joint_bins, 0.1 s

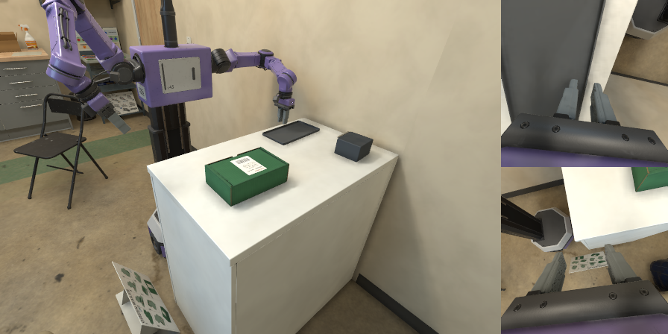R joints 169 26 -21 106 30 -79 84, 427 -358 1099, 0 49 -87, 100 0 0, 64. L joints 140 90 33 116 56 100 -90, 411 414 947, 0 0 -100, -100 -7 0, 24. Torso joints 783. Base. Camera 1309 -523 1442, -66 54 -52, 61 79 4

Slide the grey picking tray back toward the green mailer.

128 128 128 128 128 128 128 175 125 126 126 127 130 121 131 66 128 128 128 128
